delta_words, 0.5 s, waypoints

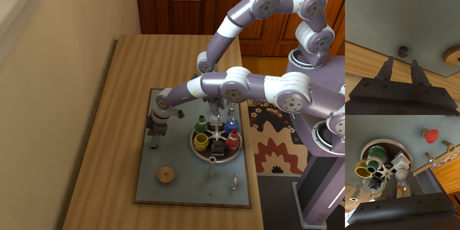R 157 939 849, 26 95 -17, 55 0 84, 33. L -111 1009 763, -30 95 -6, 20 0 -98, 48. Base. Camera 1873, -2 75 66, 100 3 0

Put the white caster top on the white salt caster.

R down 21 near 1 close 14 L down 30 away 1 B500500500
